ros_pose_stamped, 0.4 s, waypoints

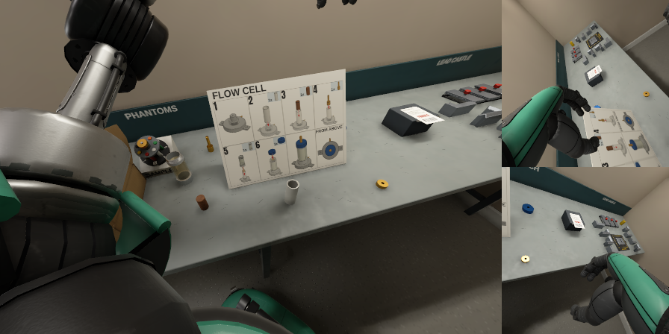R 484 -259 1145, -1 0 -100, 100 1 -1, 51, tips 15 14 124, 24 80 126, 6 80 125, -10 40 67, -21 39 60. L 573 149 1280, 1 0 -100, -80 61 -1, 45, tips 15 -16 124, 24 -76 125, 6 -76 125, -10 -40 66, -21 -39 59. Base. Head 33 40. Camera 126 46 1294, 56 42 -72, 54 -84 -7
right_pose: {position: {x: 0.4836, y: -0.2590, z: 1.1452}, orientation: {x: -0.704, y: -0.711, z: 0.002, w: 0.002}}
right_gripper: {position: 0.0511}
right_thumb: {thumb_x: 0.0154, thumb_y: 0.0139, thumb_z: 0.1245}
right_index: {index_x: 0.0236, index_y: 0.0796, index_z: 0.1256}
right_middle: {middle_x: 0.0065, middle_y: 0.0804, middle_z: 0.1253}
right_ring: {ring_x: -0.0102, ring_y: 0.0401, ring_z: 0.0666}
right_little: {little_x: -0.0211, little_y: 0.0391, little_z: 0.0597}
left_pose: {position: {x: 0.5726, y: 0.1491, z: 1.2799}, orientation: {x: -0.444, y: 0.896, z: -0.003, w: 0.005}}
left_gripper: {position: 0.0451}
left_thumb: {thumb_x: 0.0151, thumb_y: -0.0160, thumb_z: 0.1243}
left_index: {index_x: 0.0237, index_y: -0.0761, index_z: 0.1253}
left_middle: {middle_x: 0.0059, middle_y: -0.0760, middle_z: 0.1252}
left_ring: {ring_x: -0.0100, ring_y: -0.0399, ring_z: 0.0659}
left_little: {little_x: -0.0214, little_y: -0.0393, little_z: 0.0594}
base: {forward: 0.0000, left: 0.0000, turn_left: 0.000}
head: {pan: 0.576, tilt: 0.698}

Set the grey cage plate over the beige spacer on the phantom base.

right_pose: {position: {x: 0.5253, y: -0.1960, z: 1.0743}, orientation: {x: -0.707, y: -0.707, z: 0.000, w: 0.000}}
right_gripper: {position: 0.0410}
right_thumb: {thumb_x: 0.0154, thumb_y: 0.0171, thumb_z: 0.1245}
right_index: {index_x: 0.0236, index_y: 0.0772, index_z: 0.1257}
right_middle: {middle_x: 0.0064, middle_y: 0.0768, middle_z: 0.1253}
right_ring: {ring_x: -0.0102, ring_y: 0.0401, ring_z: 0.0654}
right_little: {little_x: -0.0211, little_y: 0.0391, little_z: 0.0587}
left_pose: {position: {x: 0.5844, y: 0.2481, z: 1.2543}, orientation: {x: -0.385, y: 0.923, z: 0.000, w: 0.004}}
left_gripper: {position: 0.0404}
left_thumb: {thumb_x: 0.0151, thumb_y: -0.0190, thumb_z: 0.1243}
left_index: {index_x: 0.0238, index_y: -0.0741, index_z: 0.1253}
left_middle: {middle_x: 0.0059, middle_y: -0.0740, middle_z: 0.1253}
left_ring: {ring_x: -0.0100, ring_y: -0.0399, ring_z: 0.0654}
left_little: {little_x: -0.0212, little_y: -0.0394, little_z: 0.0595}
base: {forward: -0.0002, left: -0.0002, turn_left: 0.000}
